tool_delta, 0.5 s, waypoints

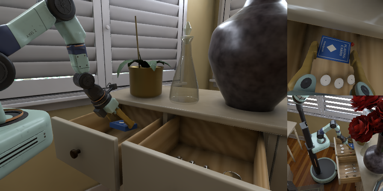R -90 248 606, 43 79 43, 76 -7 -64, 91. Camera 330, 0 23 97, 100 0 0

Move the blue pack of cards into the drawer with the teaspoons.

R535610410504474488490
